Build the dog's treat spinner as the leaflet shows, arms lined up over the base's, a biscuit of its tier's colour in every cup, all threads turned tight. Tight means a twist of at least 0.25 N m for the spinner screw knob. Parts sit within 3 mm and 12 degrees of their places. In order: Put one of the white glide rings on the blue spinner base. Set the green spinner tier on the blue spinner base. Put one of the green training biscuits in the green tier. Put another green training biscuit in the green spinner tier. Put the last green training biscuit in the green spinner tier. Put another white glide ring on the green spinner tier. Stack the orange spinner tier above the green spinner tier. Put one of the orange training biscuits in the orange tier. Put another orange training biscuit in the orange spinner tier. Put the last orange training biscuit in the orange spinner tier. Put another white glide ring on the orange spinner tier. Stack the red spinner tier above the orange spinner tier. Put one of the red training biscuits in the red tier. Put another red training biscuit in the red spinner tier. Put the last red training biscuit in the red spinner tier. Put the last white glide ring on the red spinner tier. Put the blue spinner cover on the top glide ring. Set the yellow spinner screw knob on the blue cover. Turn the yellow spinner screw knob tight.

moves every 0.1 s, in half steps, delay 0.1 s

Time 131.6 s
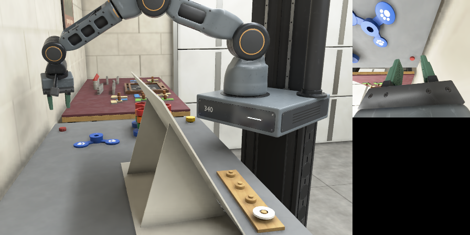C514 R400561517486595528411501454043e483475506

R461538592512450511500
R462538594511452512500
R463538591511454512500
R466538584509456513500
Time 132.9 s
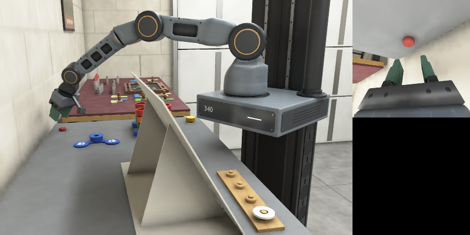C514 R385578552456587523455501410043e480493525

R504550499
R502536499
R502520499
hold
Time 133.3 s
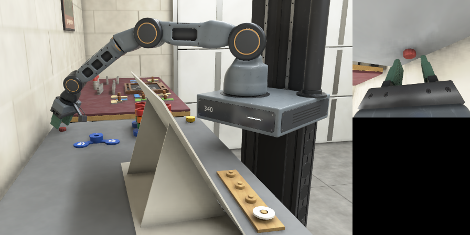C514 R386586551455587522456500410043e479499525

R500500500
R500500500500500500482
hold
hold
hold
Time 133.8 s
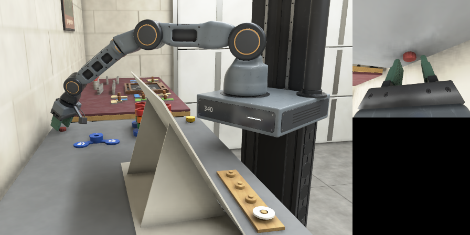C514 R386587551455587522456500410043e479500525

hold
hold
hold
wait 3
R504472499500502500500
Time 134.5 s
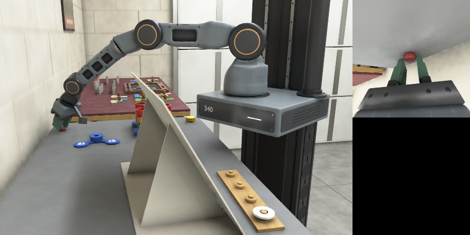C514 R386587551455587522456500410027e479500525

R515444497500510500500
R544424494501528502500
R579432487500546500500
R600446483500560500500
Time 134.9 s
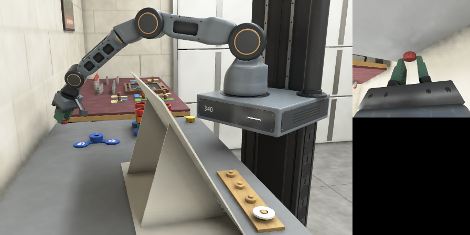C514 R390578551457586526448500414027e481487524

R613462481500568500500
R622470480500574500500
R629472479500580500500
R633472479499580498500
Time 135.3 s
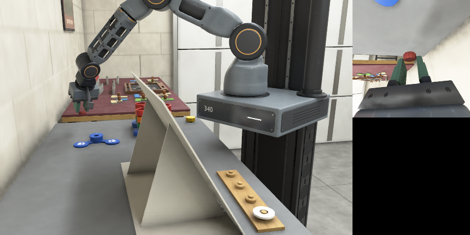C514 R415568547475586544412499452027e490464516

R635472478501582497500
R634472476501580497500
R633474474499580498500
R632474473499580498500
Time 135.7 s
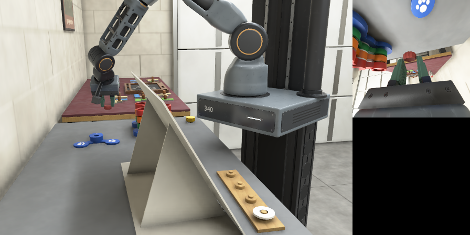C514 R440562543500586550400499500027e496455513

R631476471499578498500
R608488474499566498500
R583502479499550498500
R545508488499528498500
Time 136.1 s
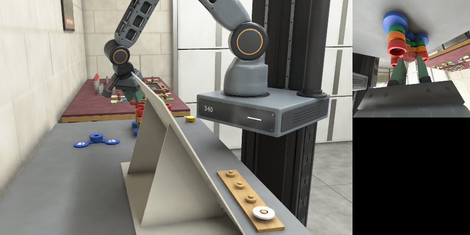C514 R467558537526587542416499554027e505446512

R518504495499512498500
hold
hold
hold
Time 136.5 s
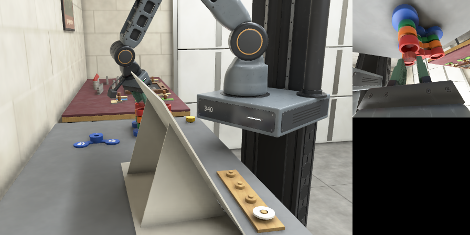C514 R471559536530587539421500561027e505445513

hold
hold
R499512503
R501524504
R499526503
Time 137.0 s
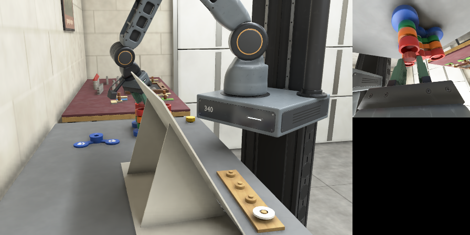C514 R471561537531587539421500561027e504447513

R500520500
R500512500
R500504500500500500503
R500500500
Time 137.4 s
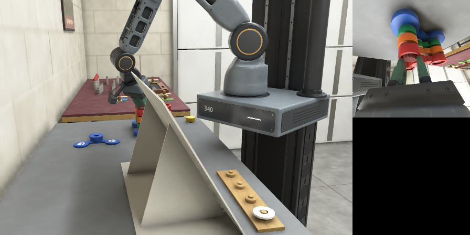C514 R471564537531587539421500561027e502449513

hold
hold
hold
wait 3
R511480485498502501527
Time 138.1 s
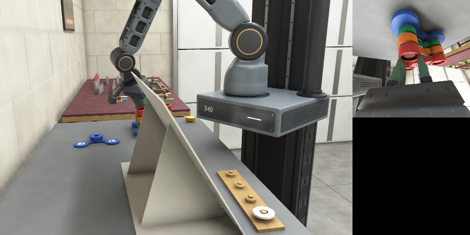C514 R471564537531587539421500561029e502448513

R526466467497506502500
R551474436496510505500
R570498408493514507500
R580512394491516508500
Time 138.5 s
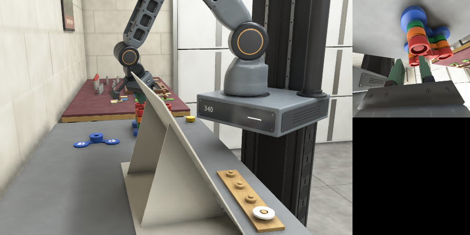C514 R477559530530588537424500564040e508443510

R583514392490518507500
R585516391488518508500
R582518390490518510500
R580516390490518510500
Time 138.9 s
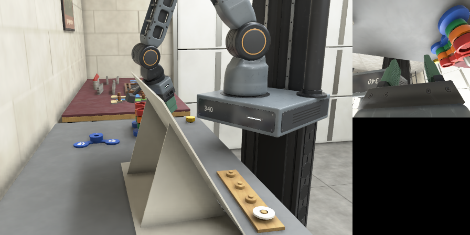C514 R494562508529592528432499573056e515438501

R579516385490518510500
R573516384490518510500
R569516382491518508500
R564516378491518508500
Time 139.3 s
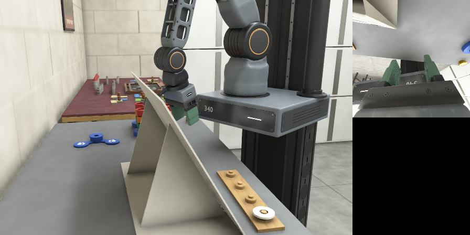C514 R510565485524595519441499581056e522437489

R562516375491520508500
R555516372490520510500
R552516370490518510500
R546514369492518510500
